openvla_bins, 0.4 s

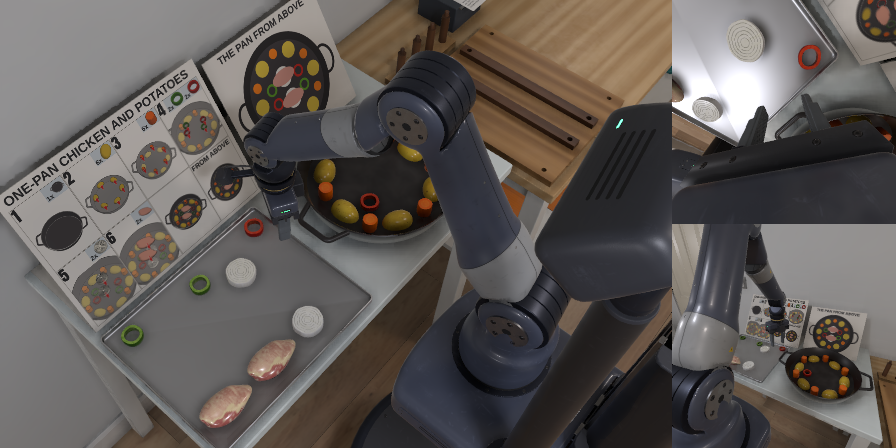R -102 -6 1351, -1 56 83, -33 -79 52, 51. Base. Camera 2072, 1 -56 -83

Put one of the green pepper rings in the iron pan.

60 162 107 128 128 128 117 128 128 128
